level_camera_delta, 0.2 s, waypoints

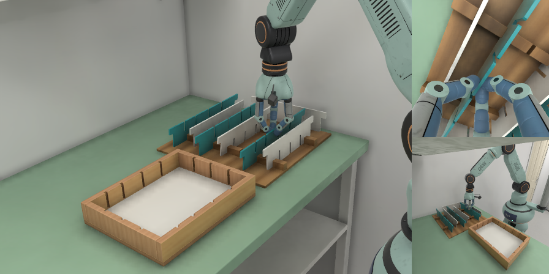R 143 532 1138, -1 100 1, -77 -1 64, 0, tips 0 -9 146, 5 5 145, -5 5 145. Base. Camera 599, -2 43 90, 100 5 0

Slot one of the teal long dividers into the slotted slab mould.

R513500487499500499536t500528480i470480470m531480470 B500500500
